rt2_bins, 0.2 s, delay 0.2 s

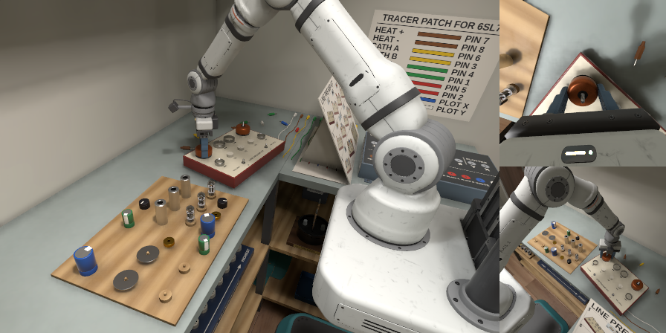R 606 -196 67, 0 0 -100, 56 -83 0, 55. Base. Camera 174 556 537, 29 -80 -52, -93 -37 6

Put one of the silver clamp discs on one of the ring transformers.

0 128 128 128 128 128 128 102 128 128 128
